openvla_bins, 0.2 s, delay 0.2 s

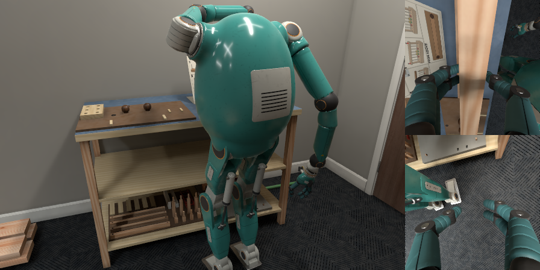R 489 310 1438, -24 81 54, 95 10 29, 39, tips 0 -29 145, 12 28 147, -12 28 147. L 232 -404 1497, 3 93 37, 29 35 -89, 38, tips 0 28 145, 12 -27 146, -12 -27 147. Base. Camera 1237, -1 -93 -37

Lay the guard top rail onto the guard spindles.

128 128 128 128 128 128 80 128 128 128 128 128 128 128 128 128 128 127 126 128 128 128 48 128 128 128 128 128 128 128 128 128 128 128 128
